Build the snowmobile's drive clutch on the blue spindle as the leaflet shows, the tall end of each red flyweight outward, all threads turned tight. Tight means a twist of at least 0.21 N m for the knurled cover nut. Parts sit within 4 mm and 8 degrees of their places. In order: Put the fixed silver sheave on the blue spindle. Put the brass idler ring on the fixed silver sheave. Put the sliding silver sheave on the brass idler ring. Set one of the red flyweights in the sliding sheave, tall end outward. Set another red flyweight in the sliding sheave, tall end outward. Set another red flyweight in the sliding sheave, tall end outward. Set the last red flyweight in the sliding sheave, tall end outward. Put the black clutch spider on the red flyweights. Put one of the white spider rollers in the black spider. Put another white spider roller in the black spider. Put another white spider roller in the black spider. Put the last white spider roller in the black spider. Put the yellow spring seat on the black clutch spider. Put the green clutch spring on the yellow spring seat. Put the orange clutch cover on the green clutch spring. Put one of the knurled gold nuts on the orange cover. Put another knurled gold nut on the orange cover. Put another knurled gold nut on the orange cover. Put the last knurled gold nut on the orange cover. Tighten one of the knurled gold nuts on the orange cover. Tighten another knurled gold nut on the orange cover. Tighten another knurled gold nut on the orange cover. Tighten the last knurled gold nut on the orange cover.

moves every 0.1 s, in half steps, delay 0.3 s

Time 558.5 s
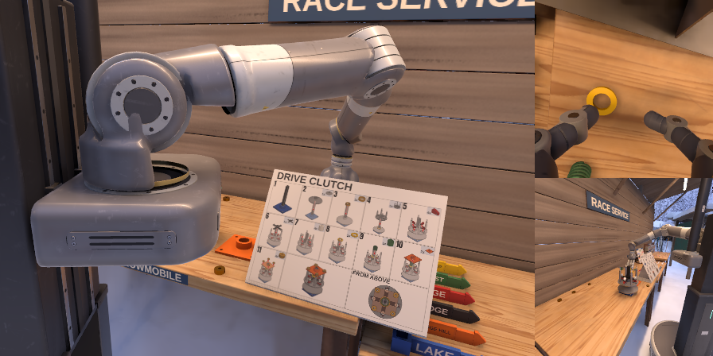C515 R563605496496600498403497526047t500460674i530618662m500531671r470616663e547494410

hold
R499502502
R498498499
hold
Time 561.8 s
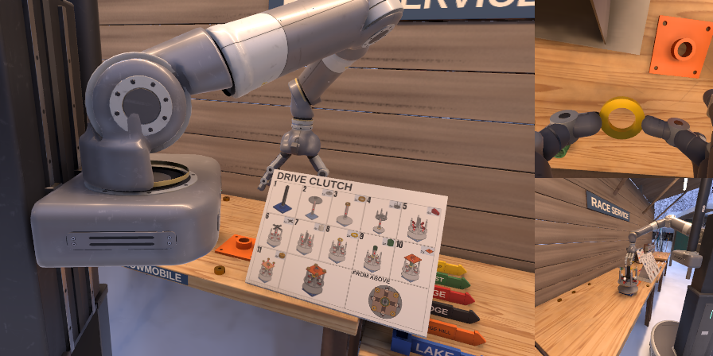C515 R524571499499600502406498533043t500464659i530599675m500530660r470596676e540466407

R379450505e462470529
R376460506499502502500i500498501e460476532
R374468507e458482538
R372478507500502500500e458488546
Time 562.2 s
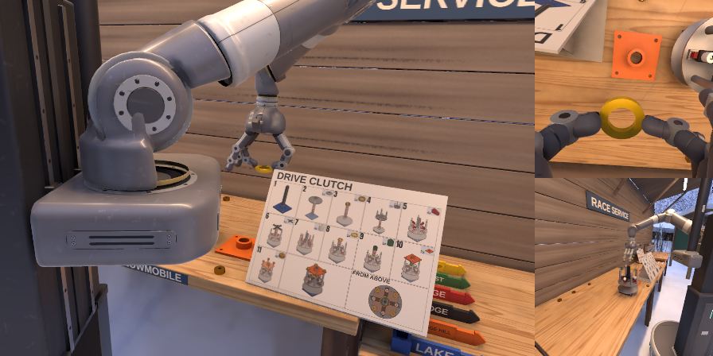C515 R498558500499600501406499535043t500464659i530596676m500530661r470595676e531458413

R372490507500504500500e454496551
R376504506e452504555
R383518506501502503500e454512556
R409528505501502503500e463518548
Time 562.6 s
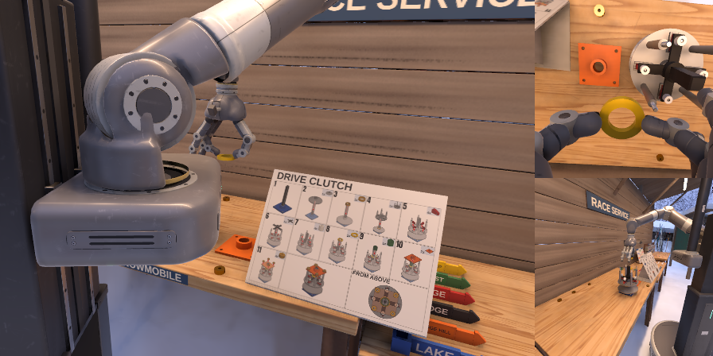C515 R469553502499600501407499537043t500464659i530595677m500530661r470595676e521455423

R449536500e481522534
R480530501
R496514501
hold
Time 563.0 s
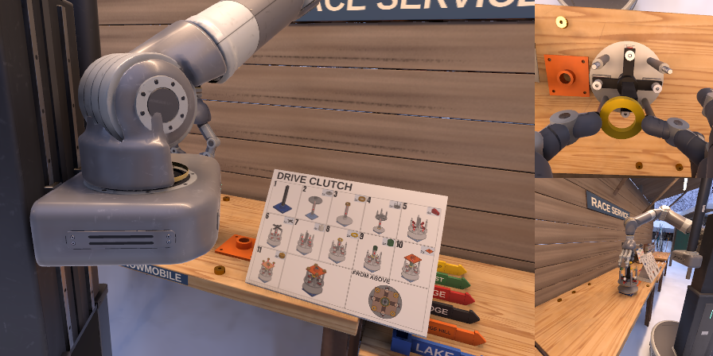C515 R449560503499600501408499538043t500464659i530594677m500530661r470595676e513458433

hold
R501498498500502500500
hold
R501502498498500499500
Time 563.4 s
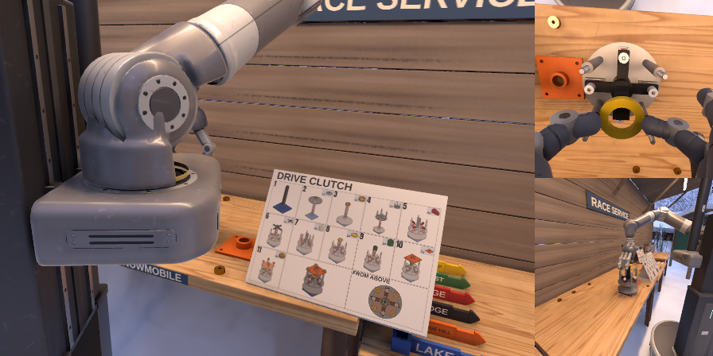C515 R448561503498600501408498538043t500464659i530594677m500530661r470595676e513459434

R501504498
R500508500
R500512500
R500516500
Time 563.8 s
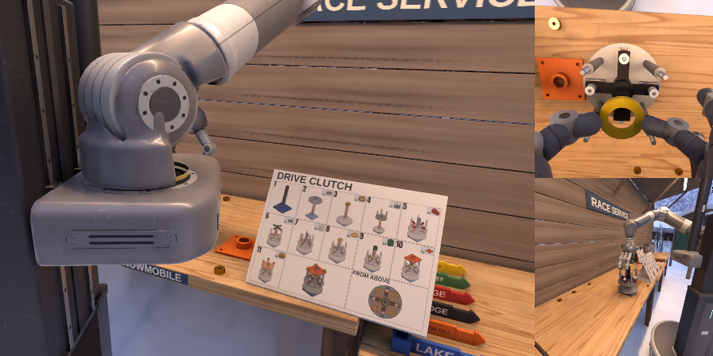C515 R448561503499600500408499539043t500464659i530594677m500530661r470595677e512459434

R499516497
R499510497
hold
hold
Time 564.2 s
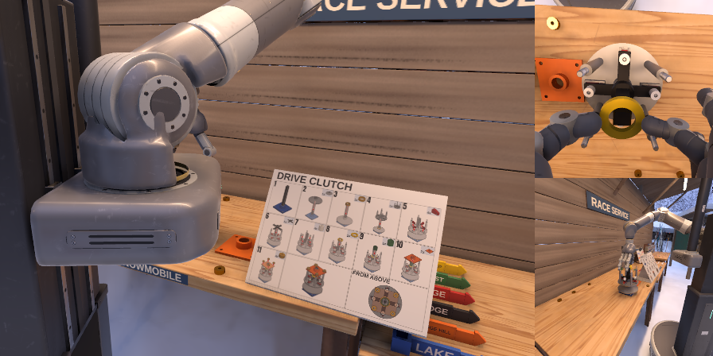C515 R448565503499600500408499539043t500464659i530594677m500530661r470595677e512461435

R500514500
R500530500
R500548500
R500558500e505534517
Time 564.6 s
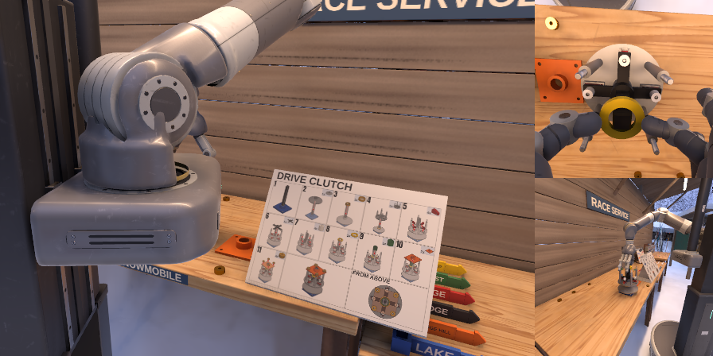C515 R448567503499600500408499539043t500464659i530594677m500530661r470595677e512461436

R500554500e505534517
R500540500e502524511
R500528500e499516508
R501520498e500512506
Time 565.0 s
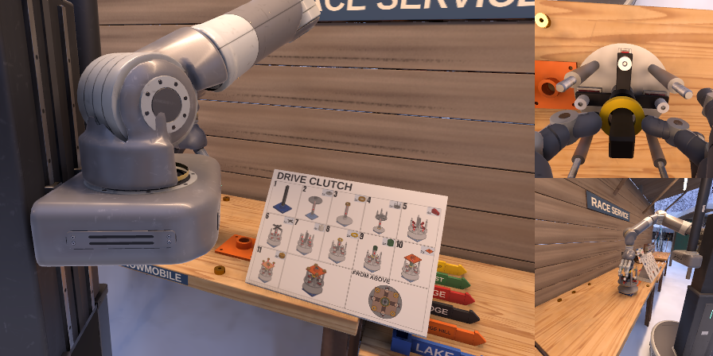C515 R448578503499600500408499539043t500464659i530594677m500530661r470595677e513468439

R500510500e501506503
hold
hold
hold
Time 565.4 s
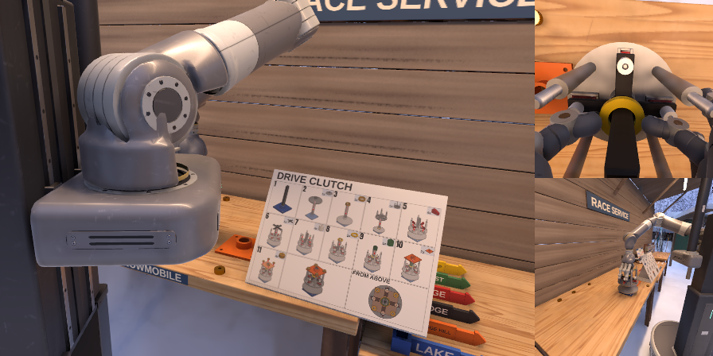C515 R448582503499600500408499539043t500464659i530594677m500530660r470595677e513470441

Rt500504498m500495498
R500502500t500501499m500498499
Rt500499501m500501500
R500500500t500498503m500502500
Rt500496506m500504500
Rt500494508m500505501
Rt500495508i500515492m500508507r500514492
R501494498t500498504i500522487r500522487
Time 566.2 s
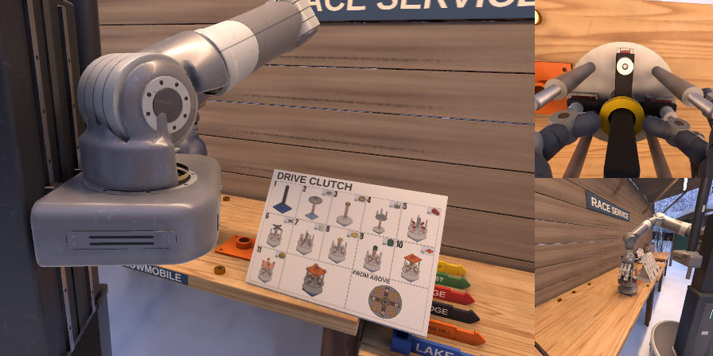C515 R448583503499600500408499539047t500461661i530594677m500532660r470595677e513470441

R501474498t500499500i500522486r500523485
R502448501500502500500t500499499i500515489r500515489
R511420510498516499500t500500498i500509492r500509493
R527404520496532501500t500502497i500506495r500505496e501460475
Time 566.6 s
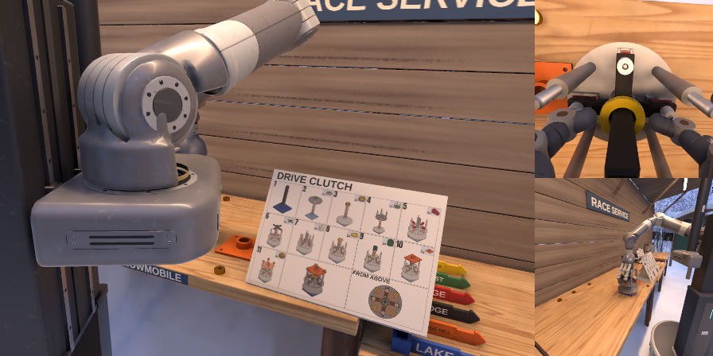C515 R448580503499600500408499539060t500457668i530614665m500540667r470615665e513469440

R542408530494550504500r500503498e507470475
R555424537493566506500e508480479
R567436539493574506500e511486481
R575446538493574506500r500501499e515492482
